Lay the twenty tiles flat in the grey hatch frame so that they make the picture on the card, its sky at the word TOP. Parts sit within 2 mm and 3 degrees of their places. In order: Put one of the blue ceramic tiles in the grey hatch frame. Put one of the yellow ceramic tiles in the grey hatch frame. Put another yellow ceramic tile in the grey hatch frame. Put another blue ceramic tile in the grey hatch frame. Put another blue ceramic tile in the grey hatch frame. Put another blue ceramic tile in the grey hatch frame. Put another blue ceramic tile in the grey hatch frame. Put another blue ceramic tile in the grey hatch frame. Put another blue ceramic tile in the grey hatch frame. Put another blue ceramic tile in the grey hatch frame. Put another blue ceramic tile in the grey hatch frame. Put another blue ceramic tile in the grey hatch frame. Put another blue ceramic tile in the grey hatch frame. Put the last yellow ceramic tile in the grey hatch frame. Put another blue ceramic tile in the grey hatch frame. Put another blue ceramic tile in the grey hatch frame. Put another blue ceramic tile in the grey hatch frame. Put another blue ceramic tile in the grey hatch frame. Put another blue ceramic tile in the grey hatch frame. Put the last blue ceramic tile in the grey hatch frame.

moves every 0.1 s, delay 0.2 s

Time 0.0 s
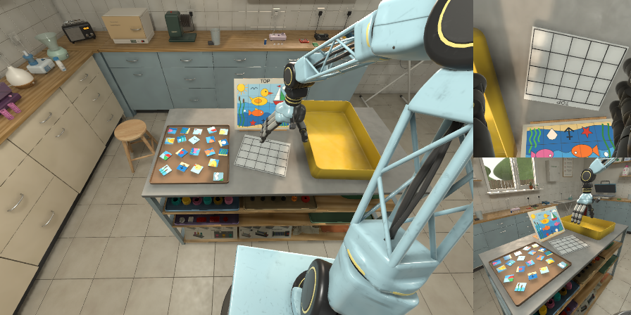C551 R550649400500600500401500515152t500408676i530590678m500590678r470590678e569514306

hold
B503500505
B511500517
B522501532
R498501502 B532501547
B539502556
R499500500 B543502563
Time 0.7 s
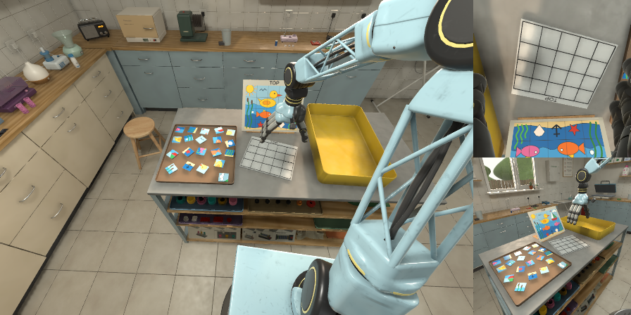C551 R550648400500600500401500515152t500408676i530590678m500590678r470590678e570514304

B544502563
B541502560
B535502552
B526501539
B516501523
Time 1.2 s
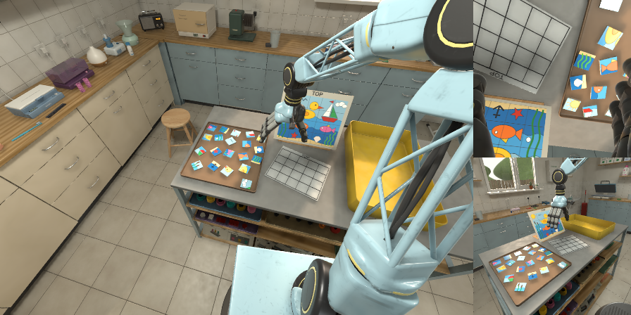C551 R550649399500600500401500515152t500408676i530590678m500590678r470590678e570514303

R502499499
R502499499
hold
hold
hold
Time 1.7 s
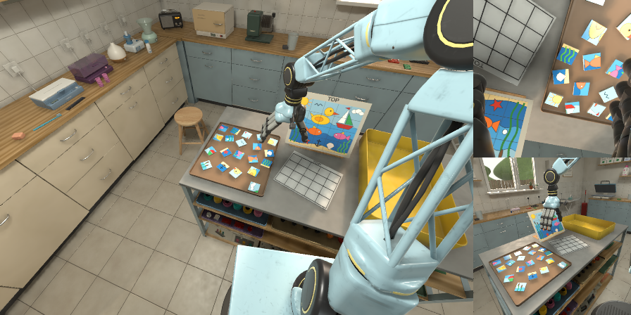C551 R550648400500600500401500515152t500408676i530590678m500590678r470590678e569514306

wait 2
Ri500504498r500504498
Ri500515493r500515493
Ri500524487r500524487
Ri500528483r500528483
Ri500521485r500521485
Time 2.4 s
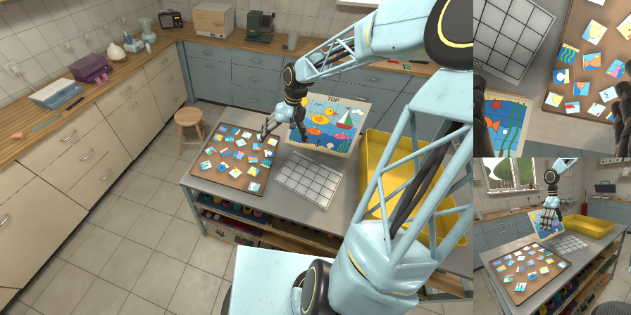C551 R550649400500600500401500515152t500408676i530595676m500590678r470595676e569514306

hold
hold
hold
R498496500t500501500m500499500
R494493500500499500500t500504500m500496500
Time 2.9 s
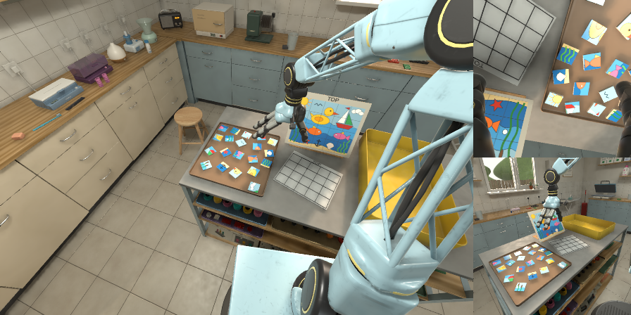C551 R550649400500600500401500515152t500407676i530624658m500590678r470624658e569514306

R484494500499497500500t500508500m500492500
R473498501498495501500t500510500m500490500
R460501501496494501500t500511500m500490500
R450502501496492501500t500509499m500490499
R442504501496490501500t500507499m500490499
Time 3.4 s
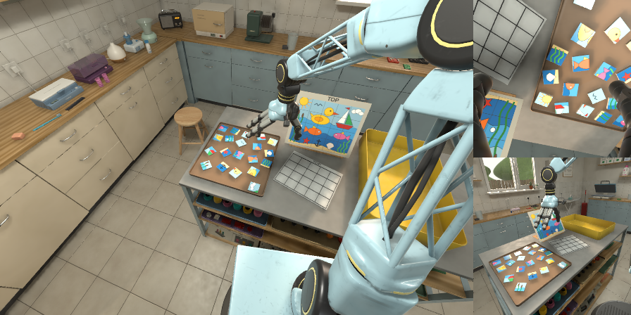C551 R542646400499600498400499509140t500417676i530624657m500580679r470624657e567514307

R438507501495490501500t500506499m500490499
R437511502495490501500t500506500m500490500
R436515502495489501500t500507500m500489500
R437518501495489500500t500508500m500489500
R439522501495490500500t500509500m500488500
